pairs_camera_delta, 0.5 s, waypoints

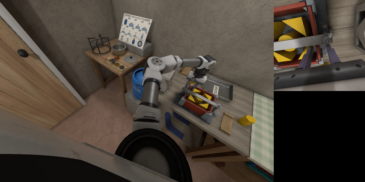R 417 -33 716, 0 62 78, -81 -46 37, 42. Base. Camera 1432, 0 -62 -79

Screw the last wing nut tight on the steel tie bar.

position x=-3 y=+25 z=-19 rotation rx=+0.5 ry=-12.2 rz=-15.4 | base forward=+0 left=+0 turn_left=+0.0
